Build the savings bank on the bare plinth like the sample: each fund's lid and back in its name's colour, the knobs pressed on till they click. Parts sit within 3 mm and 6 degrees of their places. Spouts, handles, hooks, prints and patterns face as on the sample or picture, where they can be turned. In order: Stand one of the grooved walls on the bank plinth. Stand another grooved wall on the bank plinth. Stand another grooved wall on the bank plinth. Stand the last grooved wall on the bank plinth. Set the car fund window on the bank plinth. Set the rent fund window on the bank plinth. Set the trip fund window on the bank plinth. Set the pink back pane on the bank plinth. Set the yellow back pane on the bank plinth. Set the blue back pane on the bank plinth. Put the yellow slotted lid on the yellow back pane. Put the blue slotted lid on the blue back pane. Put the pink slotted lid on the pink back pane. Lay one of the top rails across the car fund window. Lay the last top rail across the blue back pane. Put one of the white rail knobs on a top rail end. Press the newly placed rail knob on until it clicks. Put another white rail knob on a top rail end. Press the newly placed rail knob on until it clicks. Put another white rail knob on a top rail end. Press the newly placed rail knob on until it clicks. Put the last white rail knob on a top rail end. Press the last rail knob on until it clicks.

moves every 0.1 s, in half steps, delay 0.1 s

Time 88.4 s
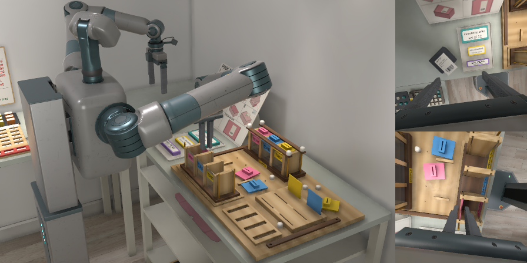C527 R507732668500600499411500454020e542635597 L455701749500600500546500411128e371619756

R562472456
R588486441
R605496431e533504405
R615504426e530510405
R616508424e527514406
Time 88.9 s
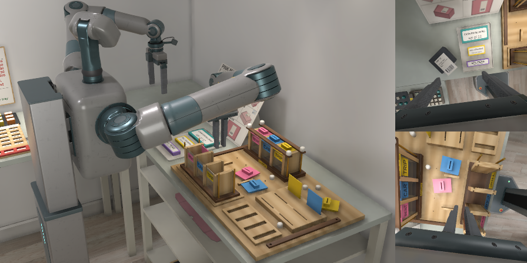C527 R523728658500600500411499454020e547632583 L455701749500600500546500411128e371619756

R615510426e525520406
R615514426e520522413
R616514424e516524417
R616516424e513524422
R616516424501500498500e510526426
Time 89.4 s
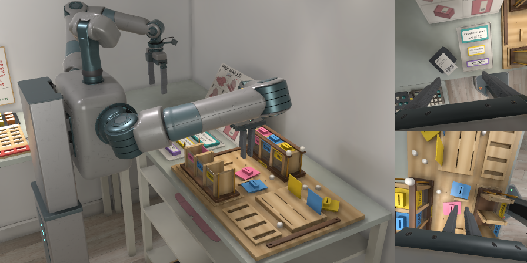C527 R548731643499600500411499454020e552636563 L455701749500600500546500411128e371619756

R615516426e507526433
R615514426e506526442
R615512426e504526448
R611510428e502522457
R603508432
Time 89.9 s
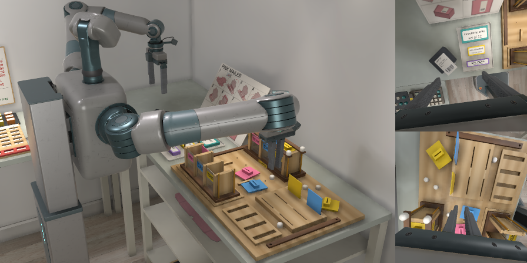C527 R573734627499600500411500454020e553641548 L455701749500600500546500411128e371619756

R584504443
R561502458
R535500476
hold
R504498495
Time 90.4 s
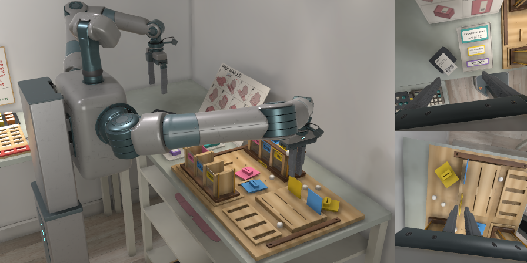C527 R588735618500600500411500454020e554644542 L455701749500600500546500411128e371619756

R500498497
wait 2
R500510497
R500522497
R500542497
R498554499
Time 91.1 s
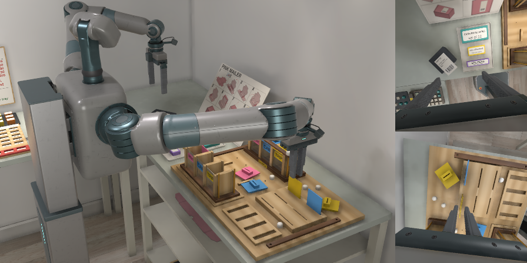C527 R588737617500600500411500454020e554645542 L455701749500600500546500411128e371619756

R498552499
R497540498
R500520497
hold
hold
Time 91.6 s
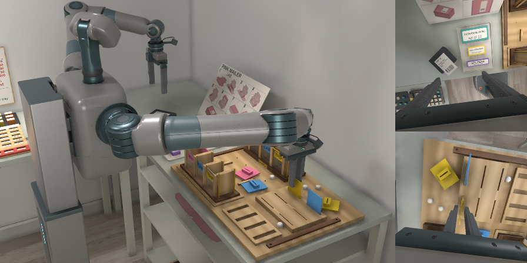C527 R588746617500600500411500454020e554650543 L455701749500600500546500411128e371619756

R498498499500500500480
hold
hold
hold
R500496497
R500486497
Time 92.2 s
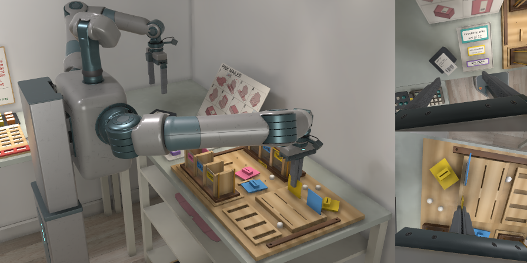C527 R588746617500600500411500454002e555651544 L455701749500600500546500411128e371619756

R500472497
R498452499
R496434499
R483414503e493448500
R462404507498500499500e490438497
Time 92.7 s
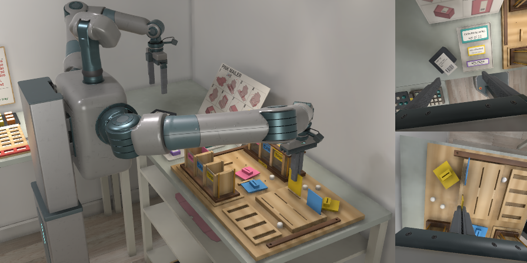C527 R588738617500600500411500454002e554648543 L455701749500600500546500411128e371619756

R435404514497500498500e489438502
R409414519496500499500e489446504
R391426526496500499500e489448512
R380438528493500500500e489448522
R376450530494500498500e489452532
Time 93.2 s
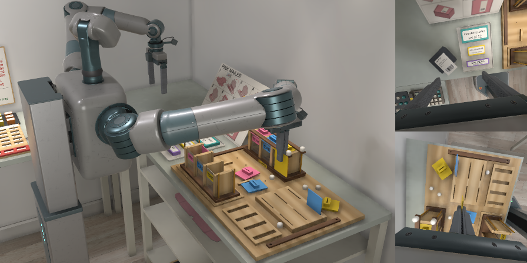C527 R572720622502600498411501454002e552634542 L455701749500600500546500411128e371619756

R373458531494500498500e489454542
R370466531494500498500e489458549
R367472531e487460558
R369480530494500501500
R374486529496500499500
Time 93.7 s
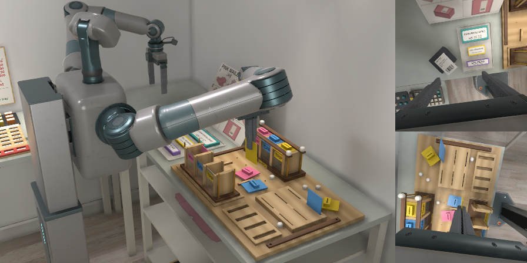C527 R545712629504600493411501454002e549624550 L455701749500600500546500411128e371619756

R392496525496500499500
R413506520496500499500
R444514511
R472520504
hold
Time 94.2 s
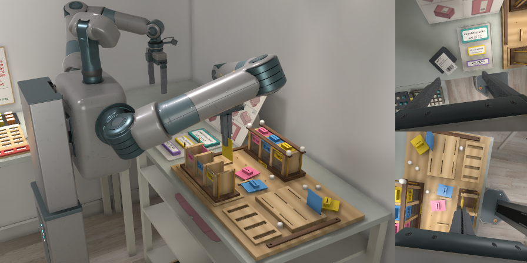C527 R525713634505599490411500454002e546619563 L454701749500600500546500411128e371619756

hold
hold
hold
R498508496
R498518496
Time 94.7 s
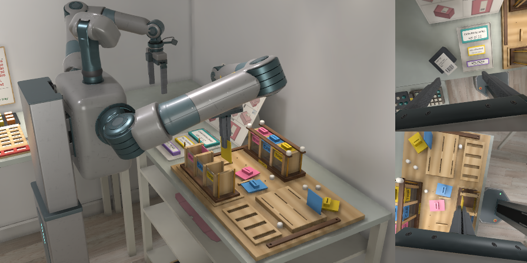C527 R525714634505599490411500454002e547620564 L455701749500600500546500411128e371619756

R498524496503500500500
R500522497
R498518499
R498514499
R498512499e500504510
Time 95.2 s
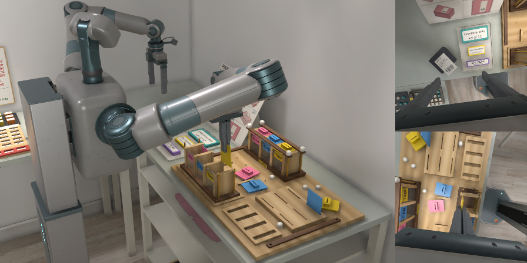C527 R525719634505599491411500454002e548623564 L455701749500600500546500411128e371619756

R498512499
R501512496503500502500
R500514493508500503500
R503518490511500506500
R501522488512500507500
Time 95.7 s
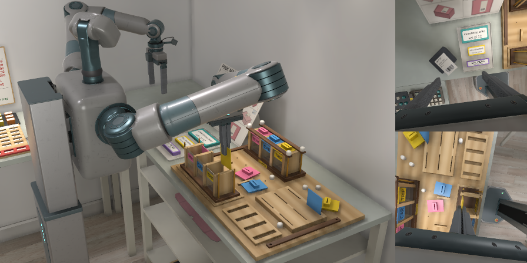C527 R525722634504600493411500454002e548624563 L455701749500600500546500411128e371619756

R502526491512500507500
R500530493509500504500
R501546496
R500562497503500502500
R500570497
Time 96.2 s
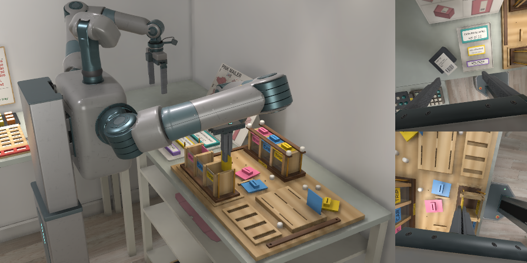C527 R526729632500600500411500454002e551630557 L455701749500600500546500411128e371619756

R500568497e509542514
R498554496
R497536498
R498518499
hold
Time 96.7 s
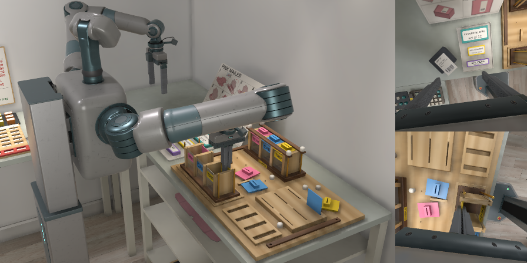C527 R525741632500600501411500454002e553638559 L455701749500600500546500411128e371619756

R500500497
hold
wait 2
R500498497500500500514
hold
hold
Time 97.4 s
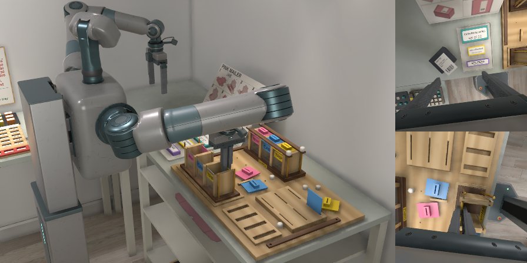C527 R526742632499600501411500454016e553639559 L455701749500600500546500411128e371619756

hold
R498496499500500500504
R498488499
R497474498
R498448496
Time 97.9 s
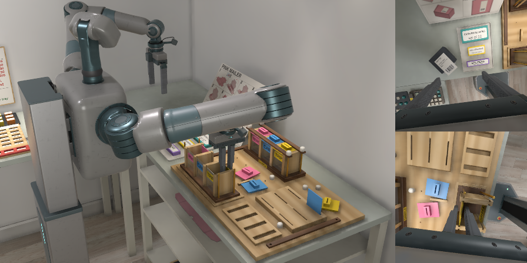C527 R526741633499600500411500454020e553639560 L455701749500600500546500411128e371619756

R501428496
R514422491
R530432483
R561452465e494478444
R586468451
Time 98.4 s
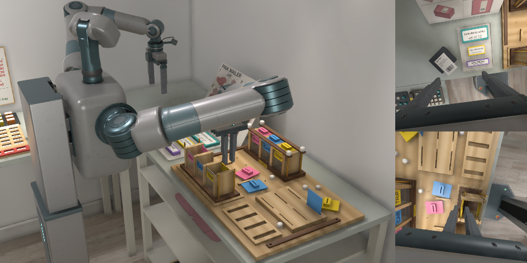C527 R528727631500600500411500454020e551632555 L454701749500600500546500411128e371619756

R608486441
R618498435
R622508433
R622514433e497522440
R619518434e497524450
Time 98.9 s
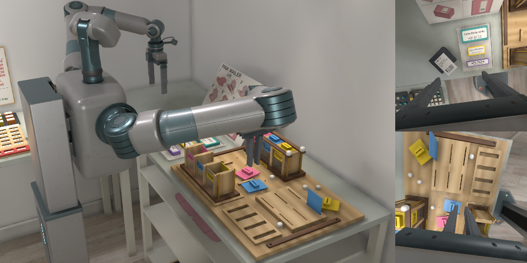C527 R554726618499600501411499454020e551634535 L455701749500600500546500411128e371619756

R620520435500500497500
R619522434
R620522435
R620522435
R618524435
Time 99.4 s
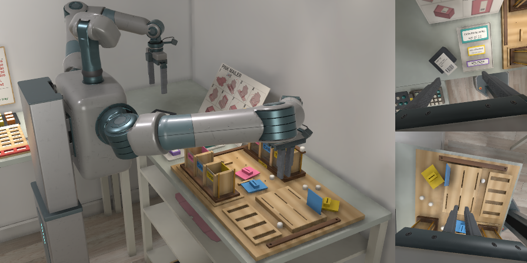C527 R577730605499600501411499453020e550639528 L455701749500600500546500411128e371619756

R610522439e504524498
R596520447
R574512460
R550508472
R526502485
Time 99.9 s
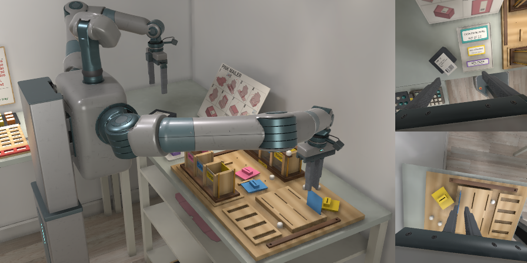C527 R598735594499600501411499454020e551645526 L455701749500600500546500411128e371619756

hold
hold
R498498499498500499500
hold
hold
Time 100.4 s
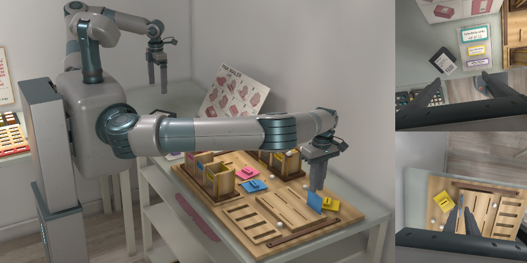C527 R601735593500600500411500454020e551646527 L455701749500600500546500411128e371619756

R498508499
R497522500
R497542500
R498554499
R498552499
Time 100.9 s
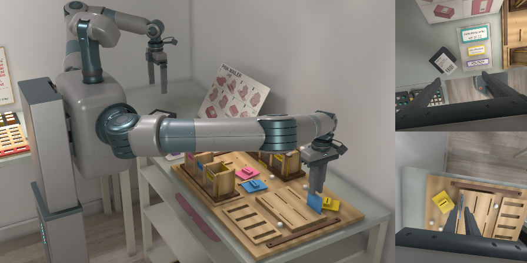C527 R601740593500600500411500454020e551647527 L455701749500600500546500411128e371619756

R498538499
R497522498
hold
hold
R498498499500500500480
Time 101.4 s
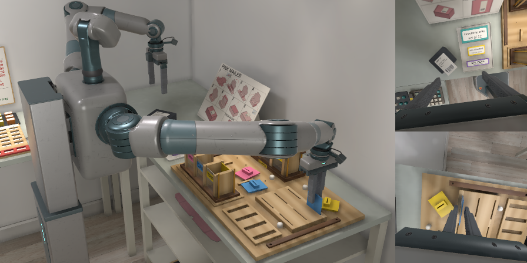C527 R601746593500600500411500454020e552651528 L455701749500600500546500411128e371619756

hold
hold
hold
R498496499
R498486499
R498472499
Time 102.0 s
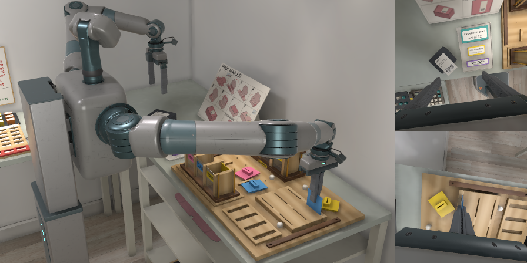C527 R601746593500600499411500454002e552651528 L455701749500600500546500411128e371619756

R498452499
R496432499
R484418508e492456497
R466414519498500499500
R439418539
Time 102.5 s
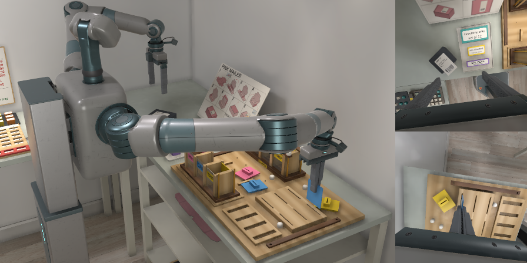C527 R600734594500600500411500454002e551646527 L455701749500600500546500411128e371619756

R417424555497500498500
R401434566
R393444570496500499500e499456539
R391454571e498456546
R388458574497500500500e500458554
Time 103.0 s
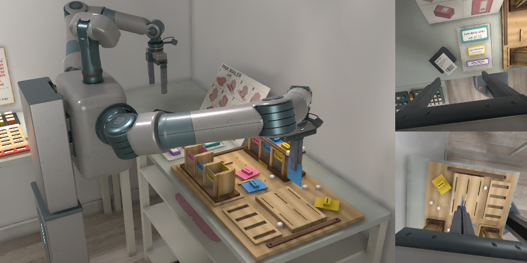C527 R581720606502600497411501454002e550636529 L455701749500600500546500411128e371619756

R388464574497500500500e499460559
R385468574497500500500e499462569
R385470574497500500500
R385474574498500499500
R387478576497500498500
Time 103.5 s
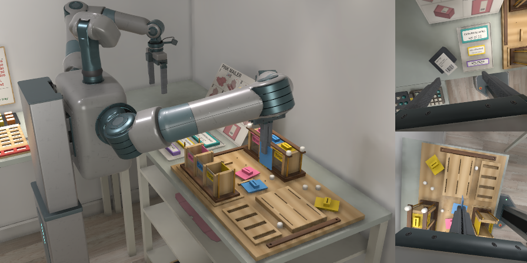C527 R558713623503600495411500454002e549626542 L455701749500600500546500411128e371619756

R387480576
R385484574496500499500e484468605
R385488574e480470607
R385494574497500500500e475474611
R389498572498500499500
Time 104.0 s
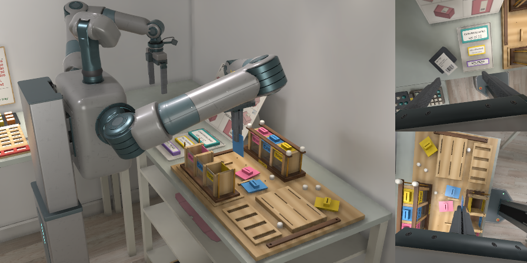C527 R534710639504600492411500454002e547619562 L455701749500600500546500411128e371619756

R402508562498500499500
R420516551
R449522532
R475524514
R492518501
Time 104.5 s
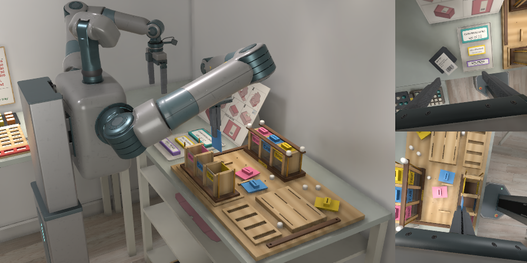C527 R516712652505599490411500454002e542617582 L454701749500600500546500411128e371619756

R498510496500500500500
hold
R498498499
hold
hold
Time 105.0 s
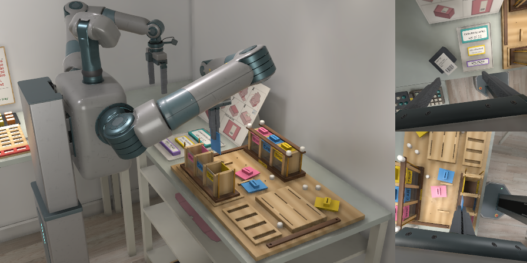C527 R516714652505599490411500454002e542618583 L455701749500600500546500411128e371619756

R500508497
R500516497
R497522498500502500500
R498520499
R498518499
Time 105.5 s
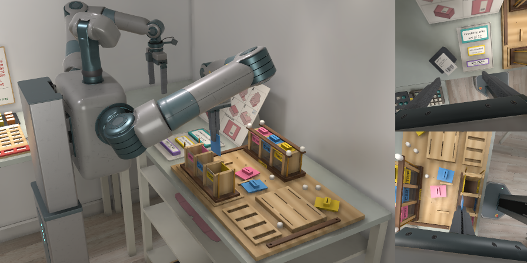C527 R516717652505599490411500454002e542620584 L455701749500600500546500411128e371619756

R498514499
R500512497
R500512497502500501500
R499512494506500502500
R500514493508500503500
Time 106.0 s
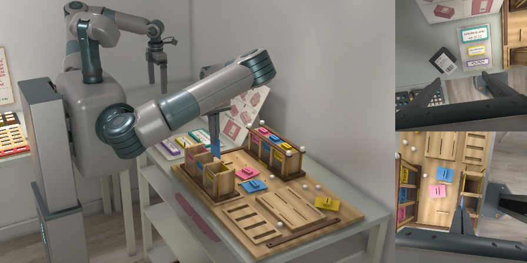C527 R516721652505599490411500454002e543622585 L455701749500600500546500411128e371619756

R502518491511500506500
R503522490512500507500e517522470
R502526491512500507500e517522470
R500530493509500504500
R501546496
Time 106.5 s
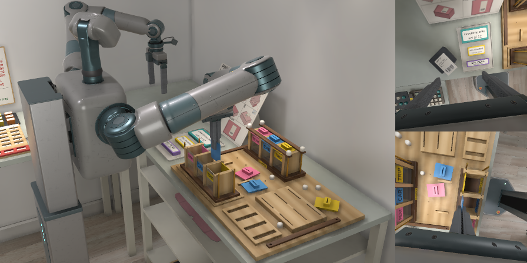C527 R516725651501600498411500454002e546625580 L455701749500600500546500411128e371619756

R500562497503500502500
R500572497
R500568497
R498552496
R498534496
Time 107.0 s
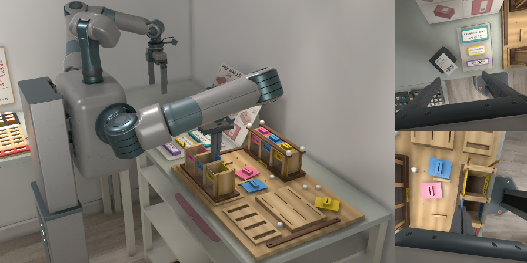C527 R516738651499600500411499454002e548634580 L455701749500600500546500411128e371619756

R498518499
R498506499
hold
hold
R500498497500500500514
hold
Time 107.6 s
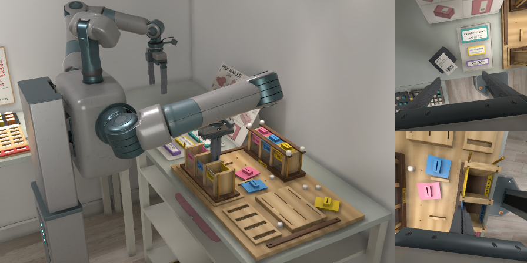C527 R516742651500600500411500454002e549637581 L455701749500600500546500411128e371619756

hold
hold
R500492497500500500540
R500480497500500500540
R500460497501500498513e495472494
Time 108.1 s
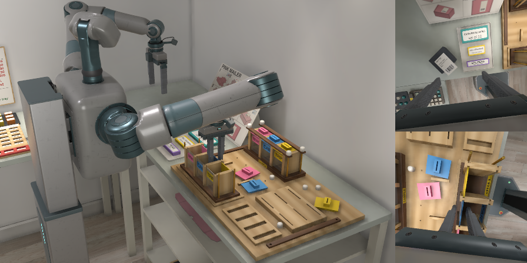C527 R516742651499600500411499454046e549637581 L455701749500600500546500411128e371619756

R500436497e491456488
R506426495500498500500e493452480
R520432487500496500500
R546454474500490500500
R577476460500484500500
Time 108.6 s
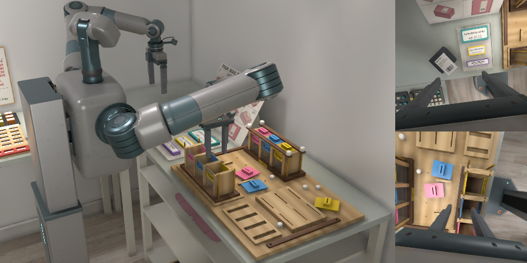C527 R517730650500600500411500454059e548629578 L454701749500600500546500411128e371619756

R602498449500478500500
R618512441500474500500
R622522439500472500500e518534421
R624528437500472500500
R622532439500474500500
